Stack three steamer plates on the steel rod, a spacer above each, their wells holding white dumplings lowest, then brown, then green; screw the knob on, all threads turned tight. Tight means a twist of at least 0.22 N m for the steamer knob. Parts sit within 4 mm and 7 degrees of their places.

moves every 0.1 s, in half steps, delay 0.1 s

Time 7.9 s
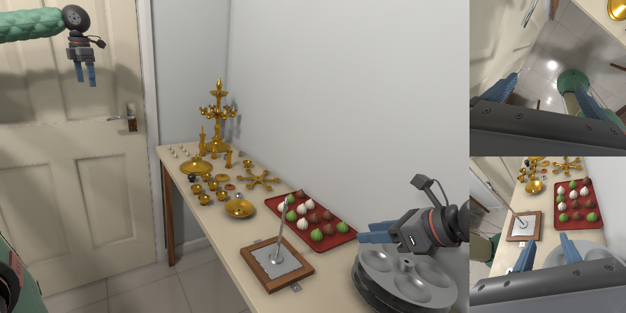C523 R584590361454564562581500559046e549571217 L360542500500600500573500432110e250517444

R593506474500522500500
R572504479500518498500
R546502486500512498500
R521498492
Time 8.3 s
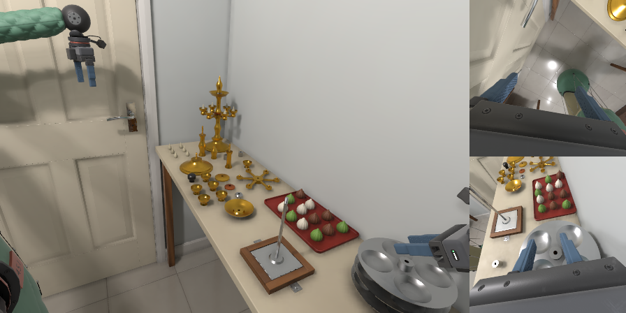C523 R600592357463564567588500548046e549572217 L360542499500600500573500432110e251517444

hold
R496496501500502500500
hold
hold
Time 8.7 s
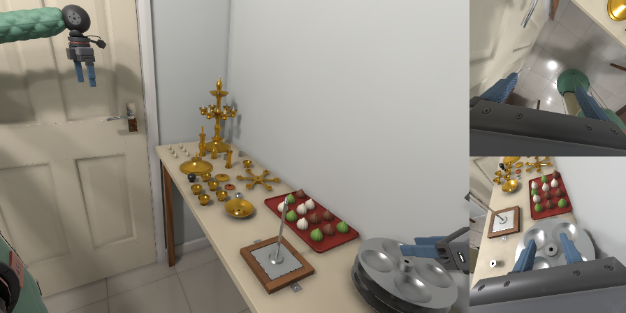C523 R601592357464564567588500547046e549572216 L360542500500600500573500432110e251517444

R498512498
R498526498
R498538498
R498540498e503502506
